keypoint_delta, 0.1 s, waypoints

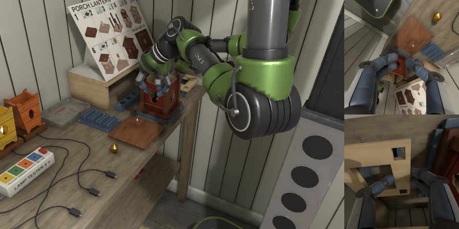R 55 612 1191, -23 97 11, -44 0 -90, 28, tips 0 -22 144, 12 23 146, -12 23 146. L -32 452 828, -3 94 34, -100 0 -7, 17, tips 0 18 145, 12 -17 146, -12 -17 146. Base. Camera 668, 3 55 84, 100 -6 0

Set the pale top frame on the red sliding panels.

R494434489492501485505500511t500521492i500481494m500481494 L500500500504500500495500499t500500500i500500500m500501500 B500500500
